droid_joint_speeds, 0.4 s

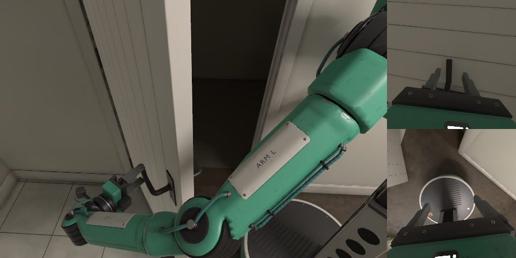R joints 11 23 -78 82 17 -63 71, 257 -88 715, 0 0 -100, 0 -100 0, 110. L joints 8 54 -18 46 -38 101 -36, 438 551 1030, 22 -97 -14, -4 -16 99, 55. Torso joints 918. Camera -5 720 1721, 51 -44 -74, -66 -75 -1

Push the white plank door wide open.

[0.00, 0.00, 0.00, 0.00, 0.00, 0.00, 0.00, 0.00, -0.82, 0.12, 0.50, 0.23, 0.55, -0.34, -0.16, 0.50, 0.000]
